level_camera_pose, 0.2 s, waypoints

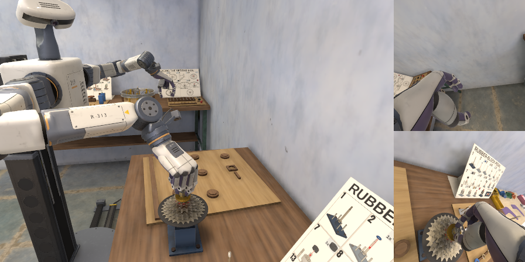R -35 367 511, 0 100 0, 83 0 -56, 3, tips 11 34 124, 17 58 125, 6 45 63, -10 43 55, -22 42 51. L -171 290 1314, 1 100 -1, -81 1 -58, 55, tips 15 -12 124, 24 -82 125, 7 -82 125, -10 -40 66, -21 -39 59. Base. Camera 526, 0 36 93, 100 0 0
R491592378500600500583500444003t500500500i500500500m500500500r500500500l500500500 L457572578501600499419501442055t500500500i500500500m500500500r500500500l500500500 B500500500

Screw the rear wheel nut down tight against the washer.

R491592378500600500583500444011t500493500i500507500 L457573578501600499419501442056l500499500 B500501500
